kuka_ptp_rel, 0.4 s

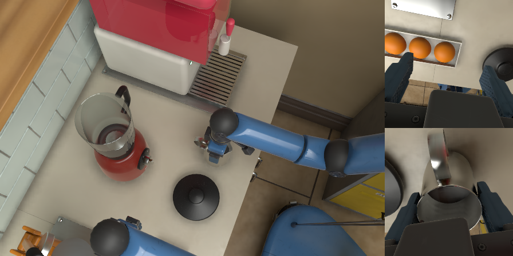R joints -7 23 81 0 -104 6, 570 -160 83, 0 0 -100, 1 -100 0, 76. L joints 0 49 66 0 -115 0, 682 215 253, 0 0 -100, 0 -100 0, 94. Torso joints 820. Camera 510 218 1288, 13 -32 -94, -93 -37 0

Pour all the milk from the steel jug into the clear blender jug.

R: PTP_REL {A1 -0.02, A2 0.05, A3 -0.13, A4 -0.01, A5 0.03, A6 4.01}
R: GRIP(60.0)
